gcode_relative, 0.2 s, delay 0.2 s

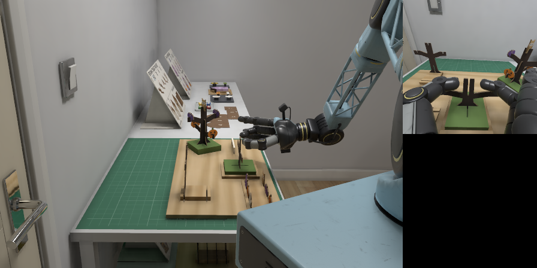R 800 -182 130, 46 88 -13, 89 -46 0, 41, tips 0 -33 158, 30 121 161, 0 31 161, -30 121 161. Camera -169 453 538, 85 -42 -32, -45 -90 0

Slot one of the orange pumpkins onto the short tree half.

G91 G1 X-7.8 Y-15.2 Z6.9 A0.0 B0.0 C0.0 S41.6
